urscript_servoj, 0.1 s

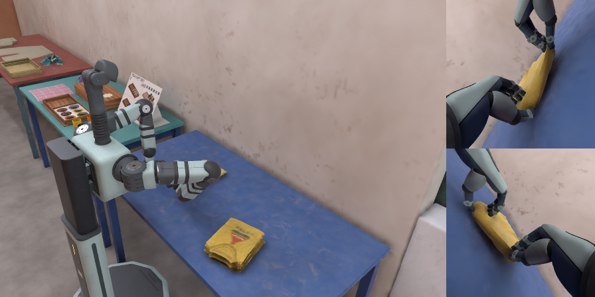R joints 93 33 25 128 -68 55 -121, 471 -90 48, 53 16 -83, 74 39 54, 0, tips 13 29 106, 18 41 105, 3 42 106, -11 38 102. L joints 112 -7 20 123 5 80 -17, 475 33 23, 53 -12 -84, -77 35 -54, 29, tips 13 -19 104, 18 -61 105, 4 -60 106, -10 -61 102. Torso joints 692. Base. Camera -481 -1304 1151, 59 63 -51, 74 -68 2
servoj([1.6228, 0.5815, 0.4399, 2.2263, -1.1790, 0.9539, -2.1135]) # right
rq_move(255) # right
set_thumb([0.013, 0.029, 0.106]) # right
set_index([0.018, 0.041, 0.105]) # right
set_middle([0.003, 0.042, 0.106]) # right
set_ring([-0.011, 0.038, 0.102]) # right
servoj([1.9481, -0.1294, 0.3415, 2.1398, 0.0823, 1.3882, -0.3011]) # left
rq_move(164) # left
set_thumb([0.013, -0.019, 0.104]) # left
set_index([0.018, -0.061, 0.105]) # left
set_middle([0.004, -0.060, 0.106]) # left
set_ring([-0.010, -0.061, 0.102]) # left
set_torso([0.692])
set_base([0.000, 0.000, 0.0000])

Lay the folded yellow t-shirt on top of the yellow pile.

servoj([1.6236, 0.5822, 0.4397, 2.2278, -1.1794, 0.9543, -2.1141]) # right
set_thumb([0.019, 0.074, 0.077]) # right
set_index([0.013, 0.015, 0.090]) # right
set_middle([0.005, 0.028, 0.097]) # right
servoj([1.9438, -0.1377, 0.3334, 2.1363, 0.0786, 1.3948, -0.2956]) # left
rq_move(186) # left
set_thumb([0.013, -0.022, 0.104]) # left
set_index([0.018, -0.056, 0.105]) # left
set_middle([0.004, -0.054, 0.105]) # left
set_ring([-0.010, -0.056, 0.102]) # left
set_base([0.000, 0.000, 0.0001])
